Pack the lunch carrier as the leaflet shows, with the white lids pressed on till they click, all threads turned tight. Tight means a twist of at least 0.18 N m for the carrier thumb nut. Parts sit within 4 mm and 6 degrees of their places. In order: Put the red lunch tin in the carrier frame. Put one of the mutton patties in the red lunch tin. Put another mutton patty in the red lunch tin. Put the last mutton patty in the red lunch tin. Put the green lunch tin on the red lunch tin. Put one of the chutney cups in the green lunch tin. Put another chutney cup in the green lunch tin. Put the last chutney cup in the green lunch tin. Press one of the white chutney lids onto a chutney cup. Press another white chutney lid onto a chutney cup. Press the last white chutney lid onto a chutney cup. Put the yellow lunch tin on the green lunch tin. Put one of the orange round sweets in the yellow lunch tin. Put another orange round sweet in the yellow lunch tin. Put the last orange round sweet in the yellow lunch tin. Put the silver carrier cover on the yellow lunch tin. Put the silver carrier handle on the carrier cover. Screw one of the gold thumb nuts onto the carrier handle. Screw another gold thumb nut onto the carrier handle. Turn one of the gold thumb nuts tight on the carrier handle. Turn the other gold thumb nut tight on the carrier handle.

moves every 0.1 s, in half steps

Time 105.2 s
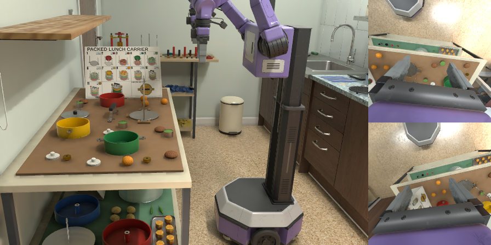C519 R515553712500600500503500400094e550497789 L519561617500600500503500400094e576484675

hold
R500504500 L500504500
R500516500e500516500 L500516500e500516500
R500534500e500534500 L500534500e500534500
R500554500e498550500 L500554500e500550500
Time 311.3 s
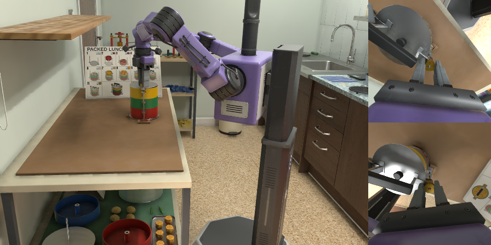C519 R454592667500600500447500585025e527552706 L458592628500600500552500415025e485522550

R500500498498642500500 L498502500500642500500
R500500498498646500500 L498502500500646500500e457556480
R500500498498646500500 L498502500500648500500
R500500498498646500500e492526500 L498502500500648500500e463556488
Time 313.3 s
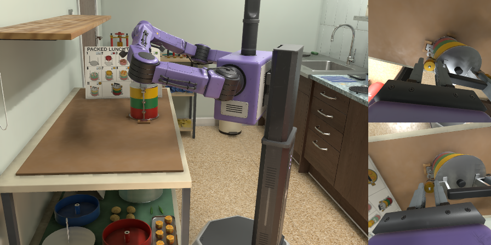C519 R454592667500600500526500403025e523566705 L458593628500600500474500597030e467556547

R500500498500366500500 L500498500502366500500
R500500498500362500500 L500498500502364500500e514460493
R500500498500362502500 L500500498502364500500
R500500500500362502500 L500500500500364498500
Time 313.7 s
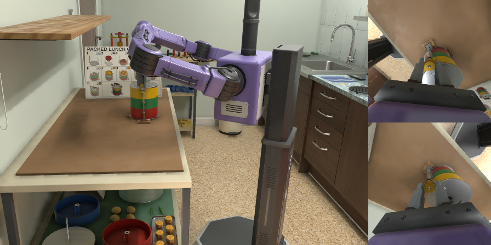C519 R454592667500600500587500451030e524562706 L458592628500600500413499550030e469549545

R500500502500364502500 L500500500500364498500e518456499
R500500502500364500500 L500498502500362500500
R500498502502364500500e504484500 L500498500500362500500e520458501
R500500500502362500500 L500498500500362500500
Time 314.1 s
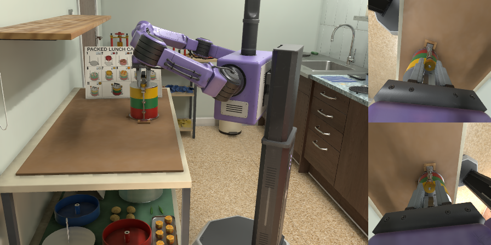C519 R454592667500600500596500528030e525559707 L458592628500600500404500471030e473541546

R500500500500362502500 L500500500500364500500e524458503
R500500500500364500500 L500500500500366500500
R500500500500372500500 L500500500500372500500e524460507
R500498500500392500500 L500498500502392500500
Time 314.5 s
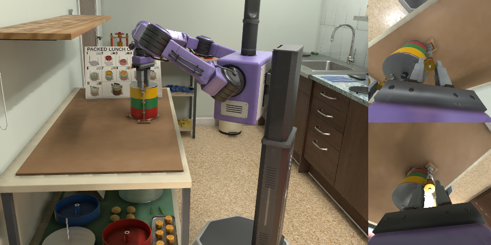C519 R454592667500600500546500589030e526556706 L458592628500600500453500412030e477533547

R500498500500460502500 L500498500500460500500
R500500500500534500483 L502500500500534500483
R500500500500596500500 L500500500500596500500e478536493
R500500498500626500500 L500502500500626500500
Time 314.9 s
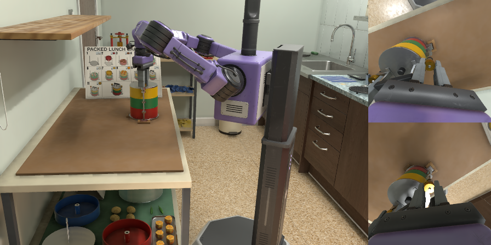C519 R454592667500600500546500589025e526556707 L458592628500600500454499411025e477532547

R500500498500638500500 L500502500500638500500e470554491
R500500498498642500500 L500502500500642500500
R500500498498642500500 L500502500500642500500e474550497
R500500498498642500500 L500502500500642500500
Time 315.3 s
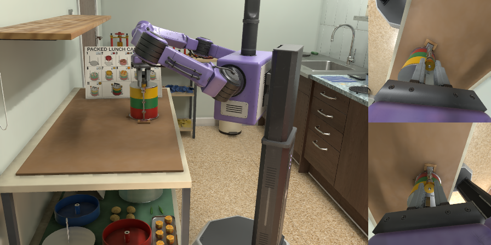C519 R454592667499600500596500528025e525559707 L458592628500600500404500472025e473541545

R500500498498642500500 L500502500500642500500e476550501
R500500498498642500500 L500502500500642500500
R500500498498640500500 L500502500500642500500e480550505
R500500498498638500500 L500502500500640500500
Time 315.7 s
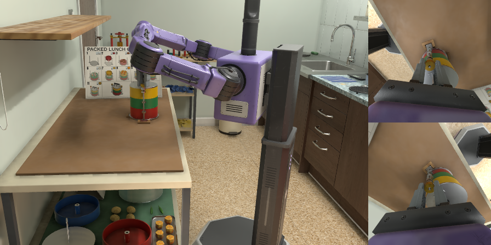C519 R454592667500600500585501448025e524562706 L458592628500600500415500552025e469548545

R500500498498630500500 L500502500500632500500e484548507
R500500498498616500500 L500502500500616500500
R500500498498580500500 L500502500500580500500
hold
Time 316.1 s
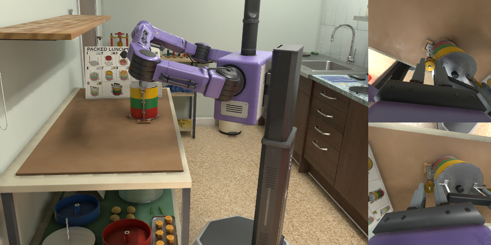C519 R454592667500600500533501406025e523565705 L458592628500600500467500594025e467555546

hold
hold
hold
R500500498498520500500 L500502500500520500500e496514502
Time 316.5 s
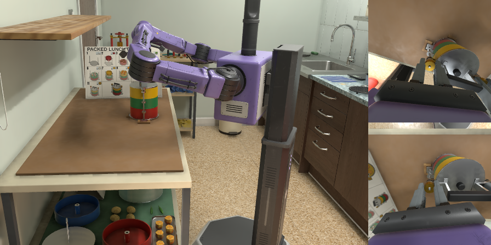C519 R454592667500600500527500404025e523566705 L458592628500600500473500596025e467555546

R500500498498536500500 L500502500500536500500
R500500498498536500500 L500502500500536500500
hold
hold
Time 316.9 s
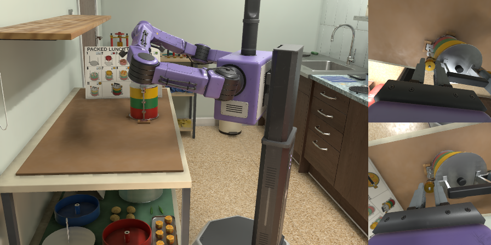C519 R454592667500600500512500401025e523567705 L458592628500600500488500599025e466557547

hold
hold
R500500498498520500500 L500502500500522500500
R500500498498536500500 L500502500500538500500
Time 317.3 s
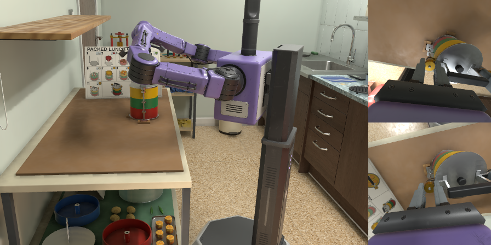C519 R454592667500600500508500400025e523567705 L458592628500600500491500600025e466558547

R500500498498536500500 L500502500500538500500
hold
hold
hold
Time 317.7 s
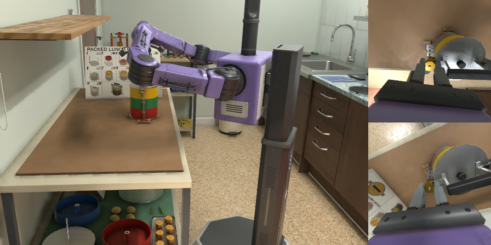C519 R454592667500600500493500400025e523567704 L458592628500600500506500600025e466559547

hold
R500500498498464500500 L500502500500466500500e502494498
R500500498498424500510 L500502500500426500510
R500500498500384500505 L500500500500384500505e510464494
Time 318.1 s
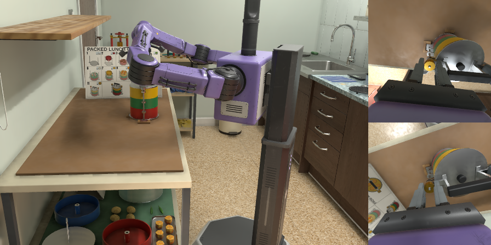C519 R454592667500600500509500400029e523567705 L458593628500600500491500600035e466558547

R500500500500366502500e504486508 L500498500500366500500
R500500500500360502500 L500498500500360500500
R502500502500358500500 L500500500500358500500e516454493
R500500502500356500500 L500500500500356500500
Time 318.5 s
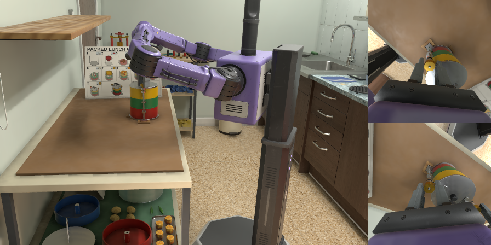C519 R454592667499600500578500437030e524564706 L458593628500600500422500563030e469550546

R500498502500356500500 L500500500500356500500e518456497
R500500500500356500500 L500498500500356500500
R500498500500358502500 L500498500500358500500e520458499
R500500500500366502500 L500498500500366500500
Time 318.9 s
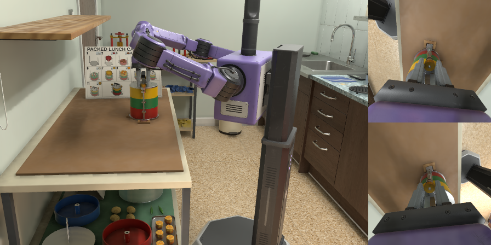C519 R454592667500600500599500517030e525559706 L458593628500600500401500483030e472542546

R500500500500388502500 L500500500500388500500
R500500500500458500500 L500500500500458500500e506488500
R500498500500536500483 L500500500500536500483
R500500500500602500500 L500500500500604500500e480540495
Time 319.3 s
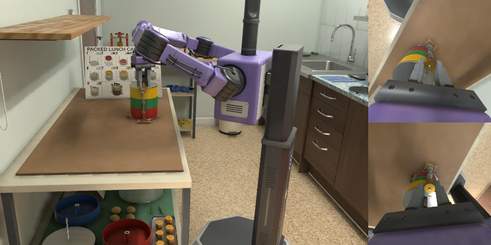C519 R454592667500600499586501551025e525558707 L458592628500600500414500449028e474538546

R500500500500634500500 L500500500500634500500
R500500500500648500500 L500500500500648500500e478552497
R500500500498652500500 L500500500500650500500
R500500500498652500500 L500500500500652500500e480552501
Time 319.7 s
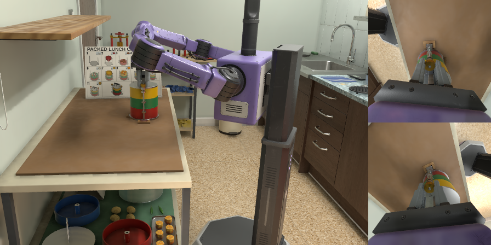C519 R454592667499600500596501474025e525561707 L458592628500600500404500527026e470546546

R500500498498650500500 L500500500500650500500
R500500498500640498500 L500500500500642500500e482550505
R500500500500626498500 L500500498500626500500
R500500500498588500500 L500500498500586500500
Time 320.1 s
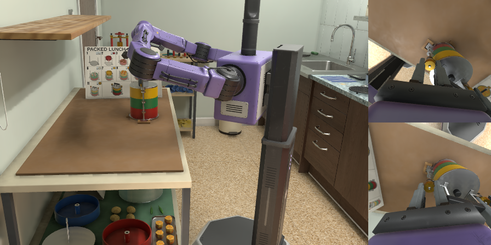C519 R454592667500600500546500411026e523565705 L458592628500600500455500589025e467554546

L500502500500544500500
hold
hold
R502500500500502498500
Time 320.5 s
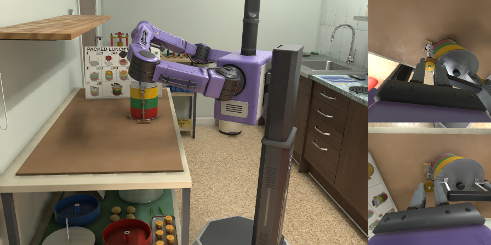C519 R454592667499600500528500404024e523566706 L457592628500600500472500596025e467555547

hold
hold
R502500500500522500500 L502502500500522500500
R502500500500538500500 L502502500500538500500
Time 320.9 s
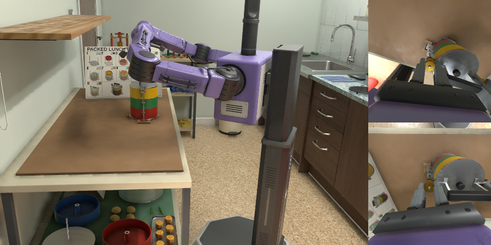C519 R454592667499600500526500404024e523566705 L457592628500600500474500597025e467556547

R500500500500538500500 L502502500500536500500
L500500500500522500500e496516502
L500500500
hold
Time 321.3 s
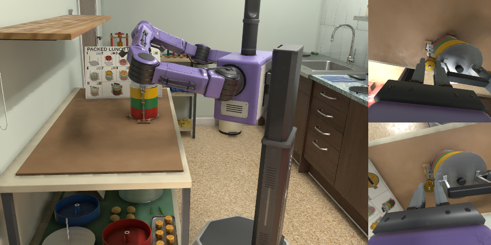C519 R454592667499600500511500401025e523567705 L458592628500600500489500599025e466558547

hold
hold
R500500498500502500510 L500500500500500500510
R500500498500502500506 L500500500500500500506
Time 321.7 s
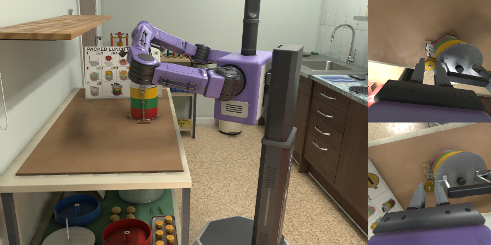C519 R454592667499600500511500401035e523567705 L458592628500600500490500599035e466558547

hold
R500500500
hold
R500488500 L502488500
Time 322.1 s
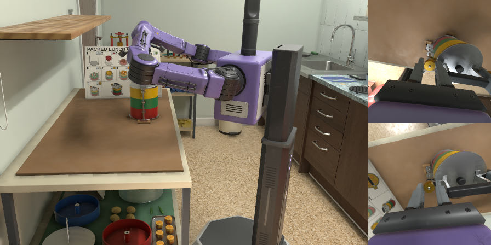C519 R454592667499600500510500400031e523567705 L458592628500600500490500599031e466558547

R500474500 L500474500
R502454500 L500454500
R504440504500498500500 L502442496
R509436516500494500500 L507436484500496500500
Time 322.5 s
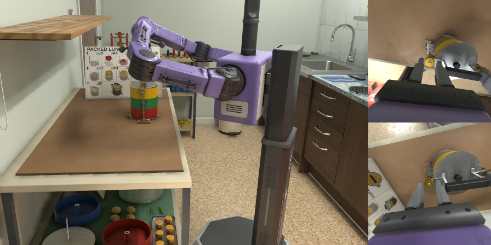C519 R454586667499600500510500401031e523562704 L457586628500600500490500599031e467554548

R513440531500486500500 L515440467500488500500
R524450557500478500500 L522450443500478500500
R533462579500468500539 L531462421500468500539
R540474594500464500500 L536472404500462500500e536488408
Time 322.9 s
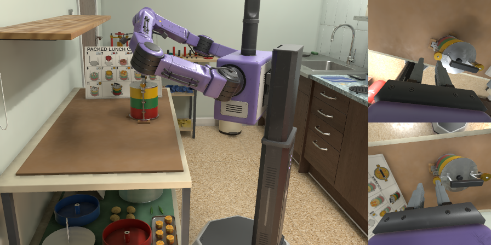C519 R457577675499600500521500402035e527556709 L460577620500600500479500598035e471547540

R542484598500462500500 L538482400500462500500
R536492587500466500500 L532492413500466500500
R527496567500474498500 L525498431498474498500
R516500539500484498500 L516500459498484498500
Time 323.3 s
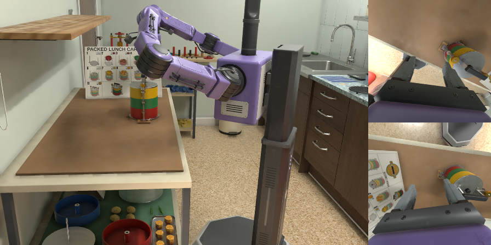C519 R463575690499600499541500409070e535554719 L466575605499600501460499592070e478547526

R507500520 L507502480
hold
hold
L500500500
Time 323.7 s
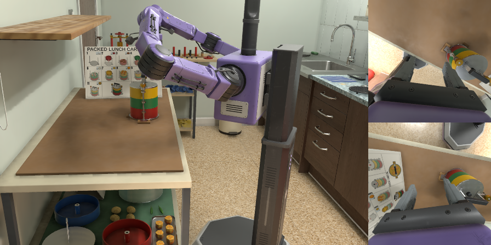C519 R464575693500600499544500410070e536554720 L467575602500600500457500590070e479547524

hold
hold
hold
hold
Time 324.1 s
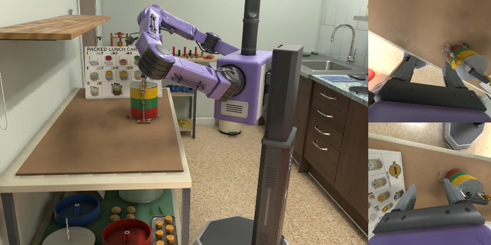C519 R464575693500600499544500410070e536554720 L467575602500600500457500590070e479547524

hold
hold
hold
hold
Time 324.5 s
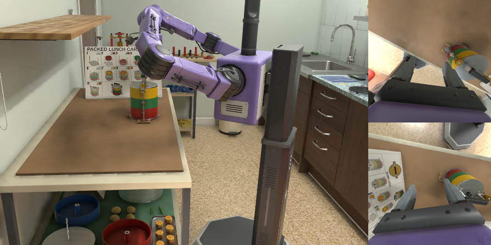C519 R464575693500600499543500410070e536554720 L467575602500600500457500590070e479547524

hold
hold
hold
hold
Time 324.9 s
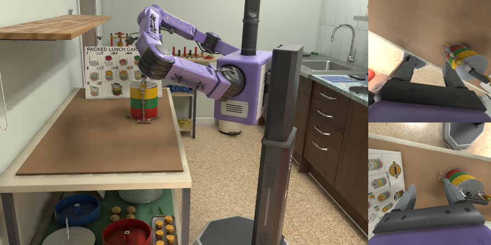C519 R464575693500600499543500410070e536554720 L467575602500600500457500590070e479547524

done
